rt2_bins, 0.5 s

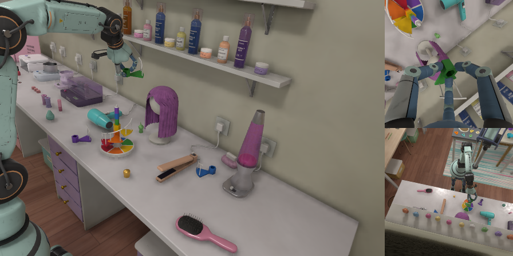R 525 87 391, 56 23 -80, 74 29 60, 27, tips 0 -22 146, 18 11 146, -18 11 146. Base. Camera -224 -682 693, 78 43 -46, 53 -84 12

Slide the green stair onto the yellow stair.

0 107 141 60 115 157 176 234 128 128 128 129 127 129 128 129 128 128 128 128
